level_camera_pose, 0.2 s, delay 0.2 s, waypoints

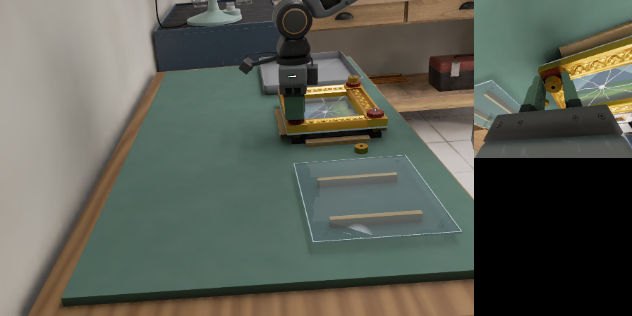R 92 361 997, 0 100 0, 16 0 99, 31. Base. Camera 448, -3 42 91, 100 8 0
R523590499500600500516500599031 B500500500

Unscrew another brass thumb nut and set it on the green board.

B501500500
